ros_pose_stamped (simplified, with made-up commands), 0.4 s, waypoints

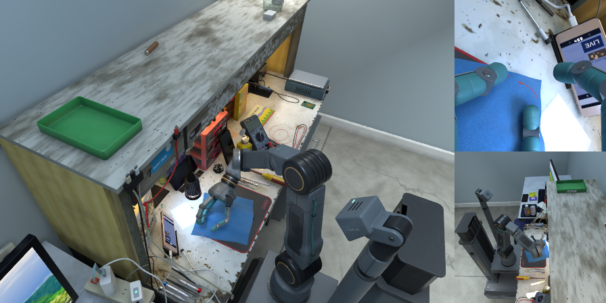R 389 52 792, 12 83 -54, 98 -2 18, 49, tips 0 -33 147, 29 16 147, -27 17 147. Camera 93 568 1689, 30 -67 -68, -89 -45 4
pose: {position: {x: 0.3894, y: 0.0521, z: 0.7923}, orientation: {x: -0.598, y: -0.642, z: -0.393, w: 0.275}}
gripper: {position: 0.0490}
thumb: {thumb_x: 0.0000, thumb_y: -0.0328, thumb_z: 0.1469}
index: {index_x: 0.0286, index_y: 0.0164, index_z: 0.1467}
middle: {middle_x: -0.0270, middle_y: 0.0169, middle_z: 0.1467}

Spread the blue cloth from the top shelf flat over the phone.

pose: {position: {x: 0.3887, y: 0.0505, z: 0.7980}, orientation: {x: -0.597, y: -0.642, z: -0.395, w: 0.276}}
gripper: {position: 0.0488}
thumb: {thumb_x: 0.0000, thumb_y: -0.0293, thumb_z: 0.1469}
index: {index_x: 0.0261, index_y: 0.0150, index_z: 0.1467}
middle: {middle_x: -0.0273, middle_y: 0.0142, middle_z: 0.1468}
